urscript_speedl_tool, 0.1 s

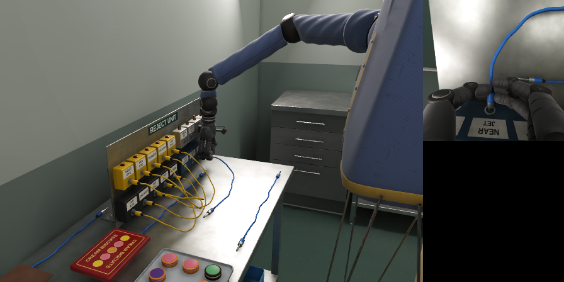R -25 642 1520, -2 100 1, -36 0 -93, 2, tips 0 -15 158, 15 6 160, -15 12 160. Base. Camera 689, -1 35 94, 100 2 0

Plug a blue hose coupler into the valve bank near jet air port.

speedl(in_tool([-0.033, -0.005, 0.002, 0.00, 0.00, 0.00]), a=5)
rq_move(255)
set_thumb([0.000, 0.000, 0.000])
set_index([0.000, 0.000, 0.000])
set_middle([0.000, 0.000, 0.000])
set_base([0.000, 0.000, 0.00])
